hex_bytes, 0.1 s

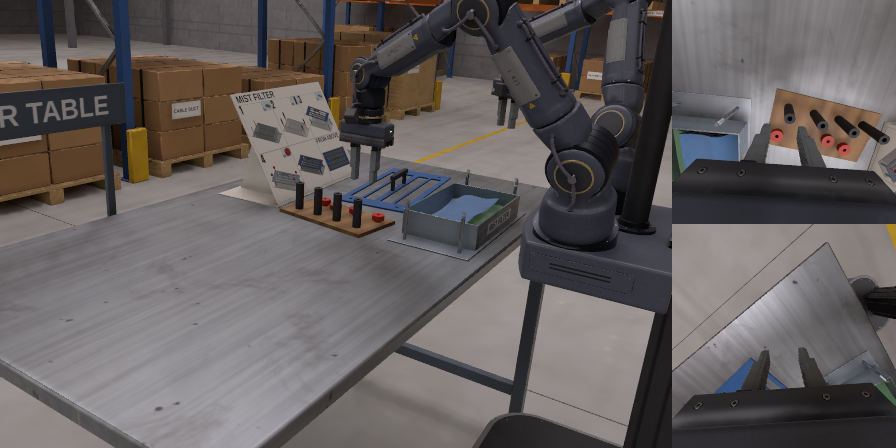R 507 300 1818, 1 100 0, 41 0 -91, 38. L 80 357 1362, 0 100 0, -85 0 53, 35. Base. Camera 491, 2 33 94, 100 -5 0

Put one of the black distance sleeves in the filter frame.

8097F8803800800800A7B800800800800800800AEE800800800
